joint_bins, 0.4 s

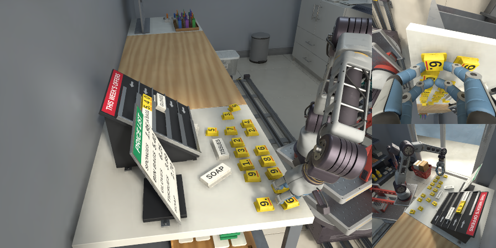R joints -37 23 95 -19 84 53, 735 215 31, -9 -46 -88, 98 -18 0, 31, tips 18 -22 147, 18 24 147, -18 9 142, -18 -8 142. Torso joints 158. Base. Camera 1222 575 629, -38 -75 -55, -88 47 -4

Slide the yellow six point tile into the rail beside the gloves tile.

137 115 128 122 136 120 31 128 128 128 128 127 128 128 128 129 128 128 129 128 128 128 128
